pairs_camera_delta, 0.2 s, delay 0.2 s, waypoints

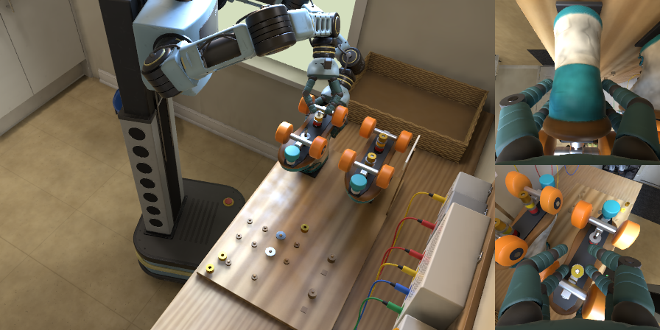R 201 -155 1270, -4 99 11, -100 -4 0, 27, tips 19 -21 131, 19 22 131, -19 19 133, -19 -21 133. L 221 -114 1391, -43 90 -4, 86 40 -32, 66, tips 19 41 131, 19 -41 131, -19 -42 131, -19 42 131. Base. Camera 1118, 2 -66 -75

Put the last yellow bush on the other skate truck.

R: position x=-24 y=-6 z=-47 rotation rx=+0.3 ry=+4.9 rz=+5.7 grip=+1 thumb thumb_x=+0 thumb_y=-1 thumb_z=+0 index index_x=+0 index_y=+1 index_z=+0 middle middle_x=+0 middle_y=+4 middle_z=-2 ring ring_x=+0 ring_y=-2 ring_z=-2 | L: position x=+0 y=+0 z=+0 rotation rx=+0.0 ry=+0.0 rz=-0.1 grip=-15 thumb thumb_x=+0 thumb_y=-29 thumb_z=-6 index index_x=+1 index_y=+43 index_z=-13 middle middle_x=+1 middle_y=+43 middle_z=-13 ring ring_x=+1 ring_y=-43 ring_z=-12 | base forward=+0 left=+0 turn_left=+0.0
